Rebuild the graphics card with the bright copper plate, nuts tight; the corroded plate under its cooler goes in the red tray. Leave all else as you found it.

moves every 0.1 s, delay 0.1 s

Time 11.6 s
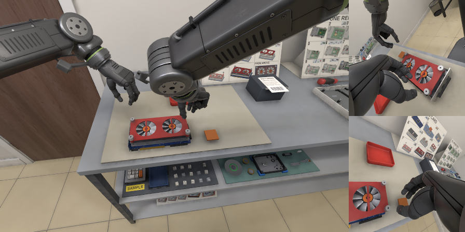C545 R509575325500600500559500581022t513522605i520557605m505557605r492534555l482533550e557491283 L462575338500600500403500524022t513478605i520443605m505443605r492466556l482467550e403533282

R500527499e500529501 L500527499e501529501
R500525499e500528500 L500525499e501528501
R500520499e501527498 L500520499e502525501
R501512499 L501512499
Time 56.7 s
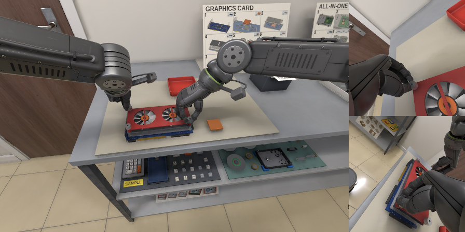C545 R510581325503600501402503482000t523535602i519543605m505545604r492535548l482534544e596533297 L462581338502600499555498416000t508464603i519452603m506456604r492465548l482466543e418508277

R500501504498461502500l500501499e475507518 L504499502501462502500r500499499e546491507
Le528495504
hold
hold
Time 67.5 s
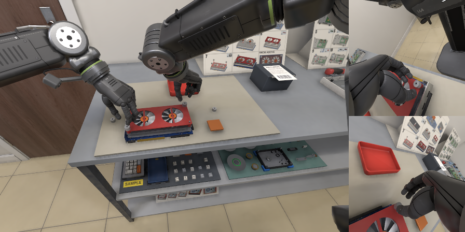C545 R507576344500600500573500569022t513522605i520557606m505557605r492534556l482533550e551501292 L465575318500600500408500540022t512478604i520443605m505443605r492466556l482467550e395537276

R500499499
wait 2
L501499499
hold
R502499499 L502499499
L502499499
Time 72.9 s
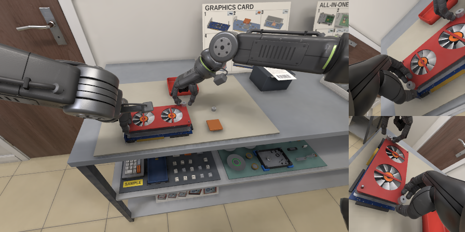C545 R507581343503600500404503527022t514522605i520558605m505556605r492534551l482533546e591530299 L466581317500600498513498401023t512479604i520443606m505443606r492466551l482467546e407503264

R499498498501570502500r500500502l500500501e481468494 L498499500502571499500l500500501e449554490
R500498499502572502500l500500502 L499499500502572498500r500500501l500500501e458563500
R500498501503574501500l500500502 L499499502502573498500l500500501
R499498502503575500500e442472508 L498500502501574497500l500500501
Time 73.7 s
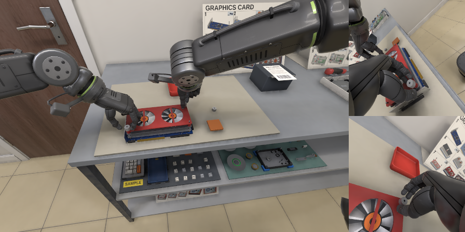C545 R507582343499600498531502595018t513524605i520555606m505555605r491533555l482533550e566508297 L465581317497600500400497492019t512477604i520445606m505446606r492466555l482467550e388535268

R500498499502534498500i500494500m500495500 L502499498499534497500t500496500i500501499m500502499
R501498499501515499500t500501500i500494500m500495500 Lt500496500
Ri500494499m500499499 Lt500496500
Rt501507498i500497499m500497498 L501499499500500500500t501496499i500502500m500503499
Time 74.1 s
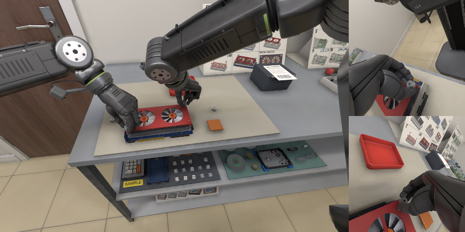C545 R507581343500600500572500569010t512526605i520549606m505550606r491533555l482532550e551503295 L466581317500600500408500540011t512473605i520448605m505449605r492466555l482467550e394539276

R500499499500498500500t502515496i499495498m500495497r500501499l500501499 L501500499500498500500t501490497i499505499m500506498r500500498l500500498
R500499499500486500500t502518494i498494497m500493497r500500497l501500498 L501500499500486500500t501492497i499504499m500505498l501500498
R500499499500471500500t502516495e520496496 L501499499500471500500t501492497r500500497
R501499499500455500500m499493497r500500498l501500498e539500497 L501499499500455500500t501490497i500504499m500505498l501499498
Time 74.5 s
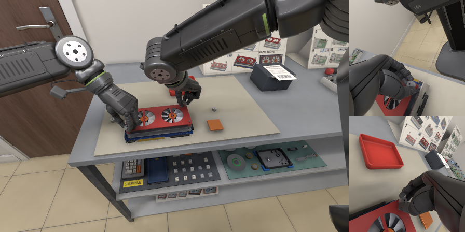C545 R507581343500600500570500571008t512528605i520547606m506549605r491534554l482533549e551503295 L466581317500600500407500537009t513471605i519450605m505450605r492466554l482467549e393539276

R501499499500443500500t503517494i498493497m499492497r500500498l500500498e558512502 L500499499500443500500t501488496r500500498l500500498
R501498499500436500500t503519493i498492497r500500498l500500498e572527506 L500499499500436500500t502487495i499505498m499506497r500500498l500500498
R501498499501432501500t502520492i498491496m500492496r500500498l500500498 L501498499500433499500t502486495i499506498m499508497r500500498l500500498
R501498499501431501500r500500498 L501498499501432499500t502485494i498507497m499509496r500500498
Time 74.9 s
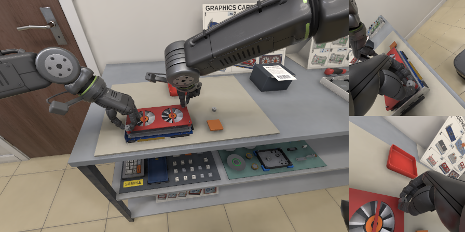C545 R507582343501600499521501598007t513528605i520548605m505549605r492533552l482533547e567506295 L465582317498600500402498481008t512470604i520450605m505450605r492467551l482467546e387534267

R501498499501431501500m500491496r500500498l500501498 L501498498501432498500r500500498l500500498
R501498499501431501500t501519493r500500498 L502498498501432498500i498508497m500507497r499499498l500499498e521459498
R501498500501431502500 L501498499501431498500
R501498500501431502500 L501498499502431499500
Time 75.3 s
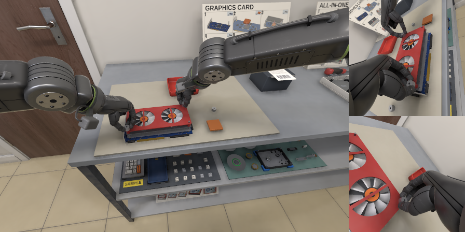C545 R507582343502600498447502585007t513529605i520548605m506550606r492533549l482534544e586517295 L465582316499600498442498418007t513470604i520450605m504451605r492466549l482466544e388522261

R501499501501431503500m499490495r500501499l500501499 L501498500502430500500e551464525
R500499501500431503500 L501499500502430501500r500499499l500499499e569453522
R500499500499431503500 L501499500501430501500e583447515
R500499500499434503500 L500499500501434502500e591447505
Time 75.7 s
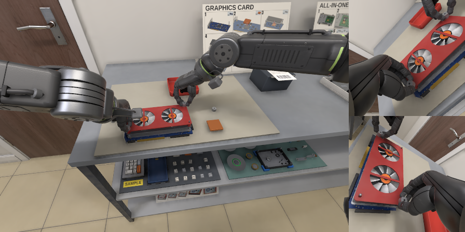C545 R507582343503600500403503524007t513529605i520548605m505549605r492534548l482534543e591532299 L466582317501600499515498401007t513470604i520450605m505451605r491466548l482465543e403510267

R500499499499439503500t499519493i498489496m500491496r500501499 L500499500501439502500e583461502
R499499499499455502500 L500498500501456502500
R499499499 L500498499501474501500
hold
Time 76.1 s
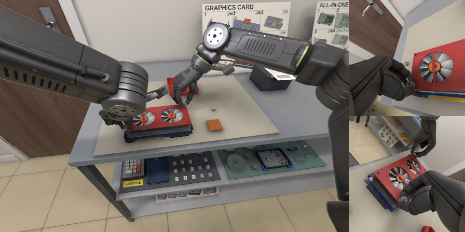C545 R507581343500600500409500458007t513530605i520549606m505549606r492535547l482535543e582540306 L465581317500600500573500432007t512471604i520450604m505451605r492465547l482465543e428496269

hold
Lt501489497i499505499m500505498r500499499
Lt501490497i499504499
Rt499511496i499493498m500494497r500501500 Lt501494498i500503499m500503499r500499500
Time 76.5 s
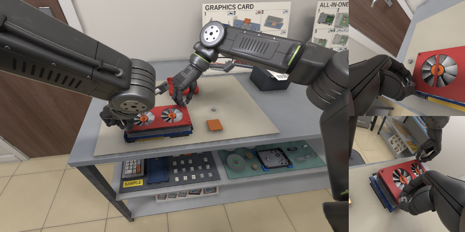C545 R507581343500600500414500450007t513530605i520549605m505549606r492535547l482535543e580540307 L466581317500600500580500440008t512471604i520450605m505451605r492465547l482465543e431495269

Rt500502500i500499500m500499500r500501500 Lt500499499i500501499m500501499r500501501
Rt500499500i500501500m500501500r500499500 Lt500501500i500500499m500499500
Rt500499500i499502500m500502500r500499500 Lt500501500i500499500m500499500
Rt500499500i499502500m500502500 Lt500502500i500498500m500498500
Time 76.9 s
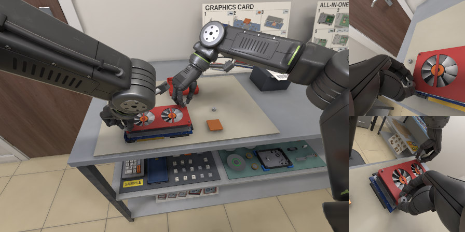C545 R507581343500600500414500450010t513527605i521550606m505550606r492535547l482535543e580540307 L466581317500600500580500440010t512472604i520449605m505450605r492465548l482465543e431495269

Rt500498500i500503500m500503500 Lt500502500i500497500m500497500
Rt500493499i500507499m500507499r500500502l500500501 Lt500504500i499496500m500496500
Rt500495499i500506499m500505499r500499503l501498502 L499500499m500496500l500500501
Ri500504500m500503500l500498504 Li500498500m500497500r500501502l500501503
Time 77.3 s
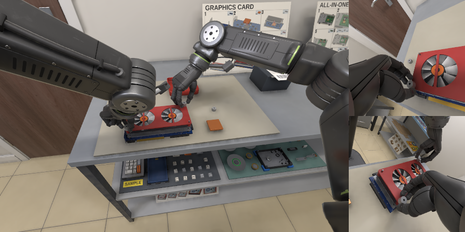C545 R507581343500600500414500450018t513524605i520555605m505555605r492535548l482535544e580540307 L466581317500600500580500440017t512475604i520446605m505446605r492465548l482465543e431495269

Rr500499505l500499503 Lr500501505l501503503
R500499499500508500500l500500502 L500500499500508500500t501501501i501499501m501499500r500500504l500501503
R500499499500530500500l500500501e521492489 L500499499500530500500r500500503e477500491
R500498499501551500500r500500502l500500501 L500499499499551500500r500500502l500500501e451509488
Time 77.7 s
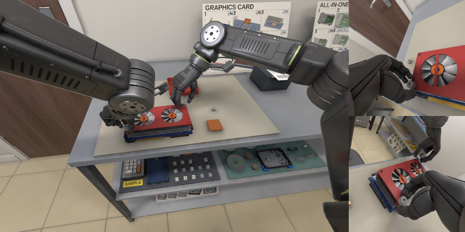C545 R507581343500600500411500454022t513522604i520557606m505557605r492533553l482533547e580540307 L466581317500600500577500436021t512477604i520444605m505444605r492466552l482467546e430495269

R500497498501565500500l500500501 L499498498500566500500l500500501e430521486
R499497498501571501500i499499500l500500501 L499498498500571499500r500500502l500500501e417539487
R498497498501572502500l501500502 L499498498501572499500l500500501
R498497498501571502500 L499498499501572499500r500500502l500500501e426554484
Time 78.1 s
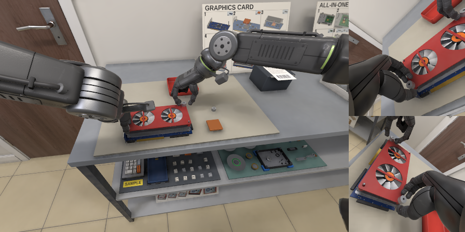C545 R507581344503600500403503523022t513522604i520557606m505557605r492533555l482533548e590533300 L466581317500600498517498401021t513478605i520443606m506444605r492466554l482466547e412500265

R499497497501570503500e486455485 L499498499501572499500l501501503
R499497498501570502500 L499498500502571498500e450558493
R500498499502571502500 L498499501502571498500l500500501
R500499501502572501500 L498500502501571497500
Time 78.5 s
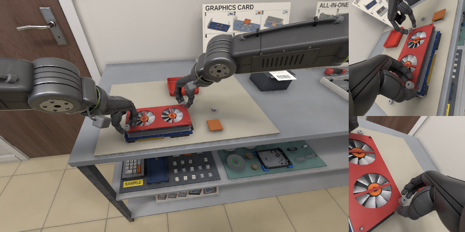C545 R507581343501600498448503585022t513522604i520556606m505557605r492533555l482533550e588518295 L466581316498600498441497419021t513478605i520443606m506444605r492466555l482467550e392516261

R500499501503573500500e440474507 L498500501501572497500
R500500500502574499500t499502500i500496500m500497500e429474505 L500499500500574497500t500495500i500504500m500503500l500500501
R500500499502574498500t499504500i500494500m500494500e416470497 L501499499500575497500t500493500i500506500m500506500
R500499499502571498500i500494500e417476494 L502499499499572497500t500493500i500507500
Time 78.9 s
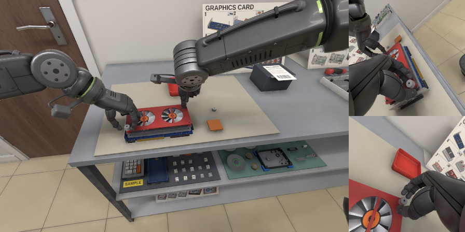C545 R507582343499600498526502597020t513522604i520555606m505555606r492533555l482533550e571509296 L465581317497600500401497486018t513476605i520445606m506445605r492466555l482467550e387532266

R500498499502552498500t500504501i500494500m500494500 L503499499499552497500t500493500i499507500m500506500
Rt500504501i500494500m500494500 Lt500494499i499502499m500500499
Rt500504500i500494500m500496500 L502499498t500495498i499503499m500502499
Rt500505500m500499499 Lt501489496i499505498m500504498r500500498l501500498
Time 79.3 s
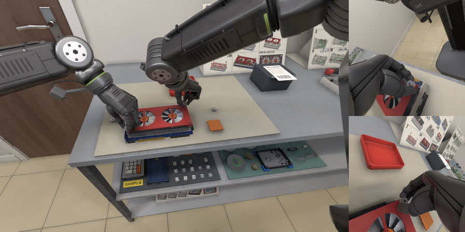C545 R507582343499600500572501570010t512526605i520548606m506550607r492533555l482533550e551503294 L466581317499600500408500539010t513472606i520450606m506449606r492466555l482467550e394538276

R501499498500500499500t501507498i499496498m499495497 Lt501483493i499508497m499507497
R501499499500497500500t501513496i498493497m499491496r500501498l500500498 L501499499500497500500t501482493m499507497r500500497
R501499499500484500500t501512496r500500497 L501499499500484500500t501485495i499506498m499506498l501500498
R501499499500468500500m500492497 L501499499500468500500t501488496i499505498m500505498r500500498
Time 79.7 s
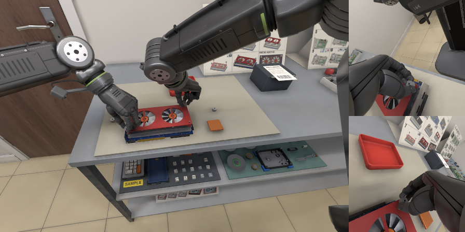C545 R507582343500600500571500570007t513528605i520547606m505550606r492534554l482533549e550503294 L466582317500600500408500539007t513470605i520451605m505450605r492466553l482467548e394538276

R501499498500452500500r500500498l500500498 L501499498500452500500r500500498l500500498e479489472
R501499498500441500500t500512496r500500498e563517504 L501498499500441500500r500500498l500500498
R501499498500435501500t500514495i499493497m499492496r500500498l501500498e574529506 L501498499501435500500t501487496r500500498l500500498
R501499499500432501500t500515495m499491496r500500498l501501498e578543507 L502498499501432499500t501486495i498507498m500507497r500500498l500500498
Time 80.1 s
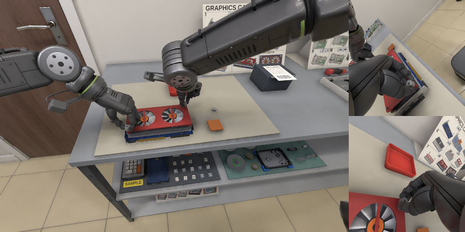C545 R507582343501600499527501596007t513528605i520547606m506550606r492533551l482533547e562503294 L466582317498600499401498487007t512470605i521450605m505449605r492466551l482467546e389535269

R501498499501431501500t500515494r500500498 L502498499501432498500t501484494i498508497r500500498
R502498499501430501500i498493497r499500498l500500498 L502498499501432498500r500499498l500499498
R502498500501431501500r499501498l500500498 L501498499501432498500
R502498501501431502500 L501498499501431499500t502484494i498507498
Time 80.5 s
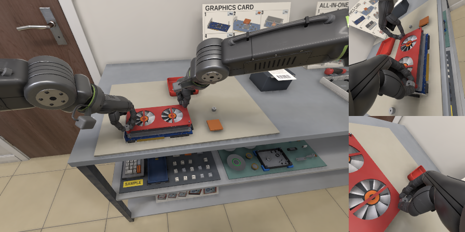C545 R507582343502600498452502588006t513529604i520546605m505549606r492533549l483534544e584516296 L465582317499600498438498422007t512470604i521451605m505449605r492466548l482466544e388522261

R502498501501431503500 L501498500502430499500
R501498502501431503500 L500498500502430500500m500508497r499499499l500499499e552467526
R501499501500430503500t498515495i499492497r500501499l500501500 L500499500502430501500e565462524
R501499501500431503500e478534524 L500499500501431501500e581453515
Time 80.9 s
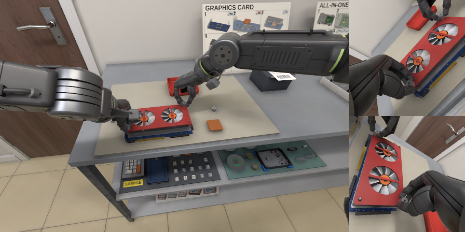C545 R507582343503600499405503530007t514529604i520547606m505549606r492534548l482534543e592530298 L466582317501600498510498400007t512469604i521450606m506449605r492465548l482465543e399511265

R500499500499435503500 L500499500501435502500e586454506
R499499500499442503500t498511497i498493498m500494497r500501500 L499499500501442502500t502488496i498506498m499506498r500499500e574468504
R499499500499460502500t500503499i499498499m500498499r499500500 L499499500501460501500t501496499i499502499m500502499
Rt501499500i499500500m500500499r500499500 Lt500501500i500499500m500499500r500501500
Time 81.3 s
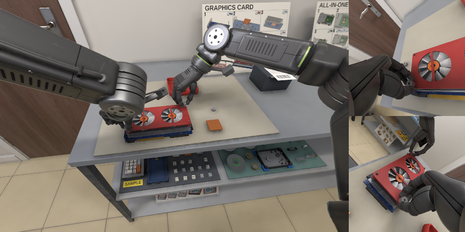C545 R507582343501600500408501462007t513529604i521548606m505549606r492535547l482535543e584539305 L466582317500600499572499430007t512470605i520451606m505450605r491465547l482465543e424497269

R498499499500491500500t500498500i500501500m500501500r500499500 Li500498500m500498500r500501500
R499499499500501500500t499498500i500501500m500501500 L499499499500502500500t500501499i500497500m500497500
R499499499500522500500t499497500i500502500m500502500e514492492 L499499499500523500500t500501499i500497500m500497500
R500498499500544500500t499494500i500507499m500506500r500500501l500499501 L499499499500545500500t500505500i500494500m500494500r500500501l500500501
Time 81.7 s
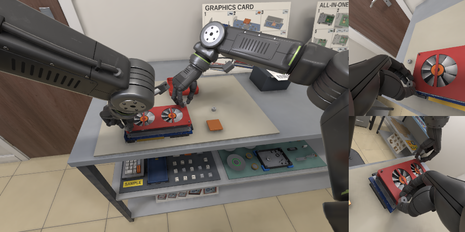C545 R507582343500600500412500453011t514526605i521550606m505551606r492534547l482535543e580540307 L466581317500600500578500437013t512473605i520448605m505447605r491465547l482465543e430496269

R500497499500561500500i500508499r500499502 L500498498500562500500t501506500m500496500r500500503l500501503e437518486
R499497498500570501500t499497500i499507499r500499505l500498505 L500498497500570500500t501505500i500497500m500498500r500501503l501503504
R499497498501572501500i499502500r500500504e516455473 L500498497501572499500t501502500r500501506l500501503e420544484
R498497498501572502500m500501499r500500503l500500503 L499498498501572499500
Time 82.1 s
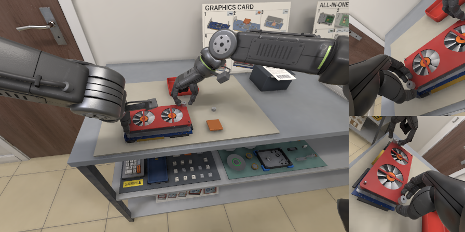C545 R507581343502600500401502517023t513521605i520558605m505556606r492533551l482533546e589534301 L466581317500600498523498403023t512479604i520443606m505443605r492466550l482467546e414500265

R499497497501570502500r500500502l501500501e487449482 L498498499501572499500t500499500l500500501
R499497497501570502500i500499500r500500502l501500501 L499498500502572499500r500500502l500500501e449553490
R500498499502572502500 L500498501502572498500l500500501e457565501
R500499501502574501500r500500502l500500502e447462500 L499499501502573497500r500500501l500500501
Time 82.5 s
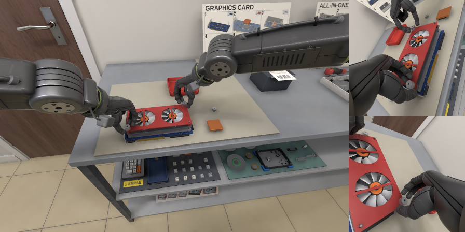C545 R507581343501600498443503582023t513521605i520557605m505557605r492533554l482533549e588518295 L466581316498600498446497416022t513478604i520443606m506443605r492467554l482467547e393514261

R500499502503575500500 L498500501501574497500l501500501
R500499501503575499500t500502500i500498500m501499500 L498500501501575497500t500498500i500502500m500502500l501501502
R501499500502575498500t500506500i500495500m501496500e424479504 L500500500500575497500t500495500i500506500m500505500
R501499499502573498500i500495500e424485502 L502500499499574497500m500505500
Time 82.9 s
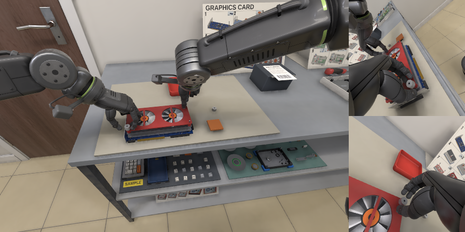C545 R507581343499600498521502598021t513522605i520556605m505557605r492533555l482533550e571507295 L465581317497600500402497481021t513477604i520444606m506444605r492466555l482467549e387532266

R500499499502556498500t500506500i500495500m500495500 L503499498499557497500t500495500i500506500m500505500l500500501
Rt500501500i500494500m500495500 L502499498499534497500t500496500i499506500m500501500
R500499498501515499500i500495500m500495500 Lt500496500i499506500m500499500
Ri500494500m500495500 Lt500499499i499503499m500502499
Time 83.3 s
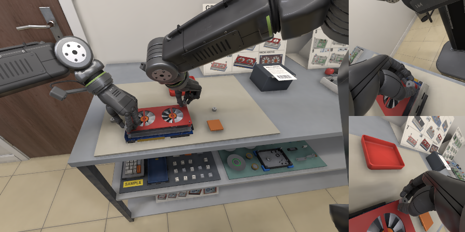C545 R507581343500600500571500571011t512526605i520549606m506551605r492533555l482533550e552504295 L466581317500600500408500539011t513472605i520450606m505448606r492466555l482467550e393539276

R501499498500501500500i500495500m499500500 L501499499t500493498i499504498m500505498l500500499
R500500499500498500500t500507498i499497498m499497498 L501499499500498500500t501487495i499505497m499507497r500500498l500500498
R500500499500487500500t501513496i498495497m499494497r500500498l500500498 L501499499500487500500t501489496i499505498m499505498l501500498
R500499498500472500500t501517494i498493496m500492496l501500498e521497496 L501499499500471500500r500500497l501499498e486493484
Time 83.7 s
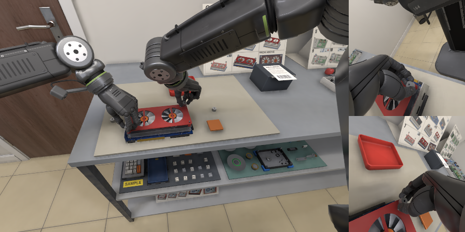C545 R507581343500600500572500570009t513527605i520547606m505550605r492533555l482533550e551504295 L466581316500600500408500539008t513472604i520452605m505450605r492466554l482467549e394540276

R501499498500455500500t501513496i499493497m500494497r500500497 L501499499500455500500t501490497l501499498
R501499498500443500500t501513496m500493497l501500498e557511500 L501498499500443500500r500500498
R501499499500435500500t501514495r500500498e572528505 L501498499501436500500t501489497i499506498m500505498r500500498l500500498
R501498499500432501500r500500498l500500498 L501498500501433499500t501488496i499507498m500507498r500500498l500500498
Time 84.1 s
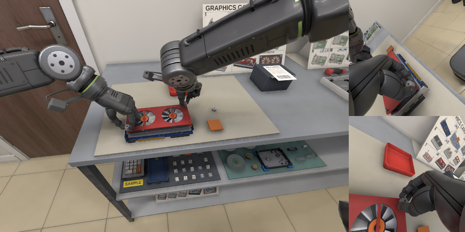C545 R507582343500600499530500595006t513529604i521546605m505550605r492533552l483533548e561504295 L466582317499600499400499490008t513471604i520452605m505449605r492466552l483467547e389536270

R502498499500431501500r500500498l500500498 L501498499501432499500t501487495i499508497m500507497r500500498e501459476
R502498500501431501500m499492497r500500498 L501498499501432498500i498508497r500500498l500500498
R501499500501431501500 L501498499501431498500r500499498
R501499500501431502500t499513496r500501498l500501498 L501498499501431499500l500499499e531461509
